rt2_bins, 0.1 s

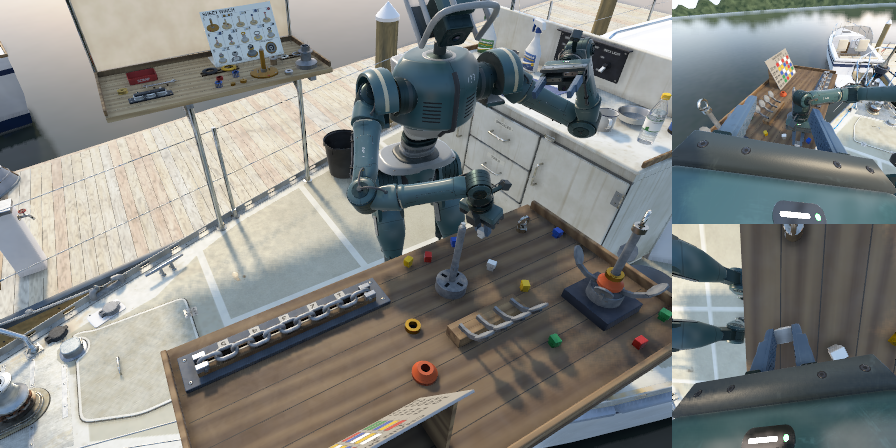R 418 -24 67, -13 34 -93, 93 36 1, 23. L 358 145 429, 55 -80 -23, -83 -50 -27, 73. Base. Camera 1201 -714 913, -73 23 -64, 32 95 -3

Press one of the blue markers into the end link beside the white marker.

0 124 112 134 128 127 120 254 134 132 110 137 137 125 149 128 128 128
